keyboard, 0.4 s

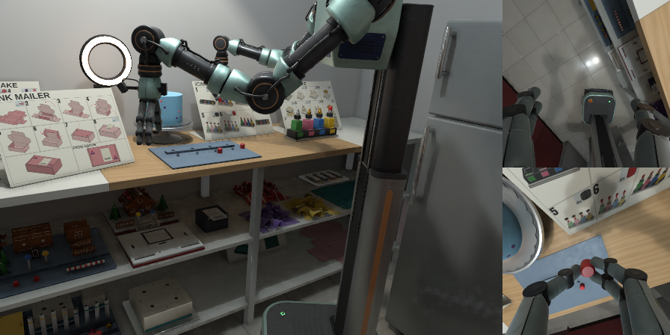R -126 251 1707, 0 100 0, 97 0 24, 10, tips 0 -15 145, 12 14 146, -12 11 147. L -252 247 973, 0 100 0, 1 0 100, 126, tips 0 75 145, 12 -74 147, -12 -74 147. Base. Camera 466, 2 32 95, 100 -6 0

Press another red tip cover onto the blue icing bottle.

R> x10 B -27 -20 -13.7
